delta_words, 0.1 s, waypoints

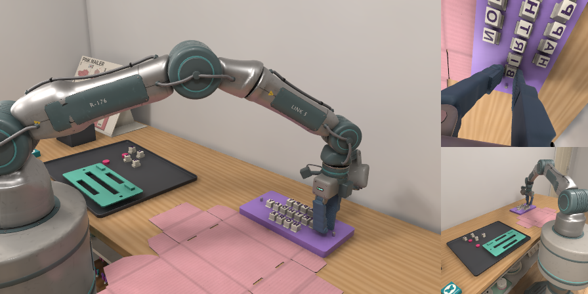R 285 574 877, -1 100 0, 71 1 71, 22. Base. Camera 1371, 1 38 92, 100 -2 0

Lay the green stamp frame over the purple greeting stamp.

R left 2 up 14 away 1 B500499500
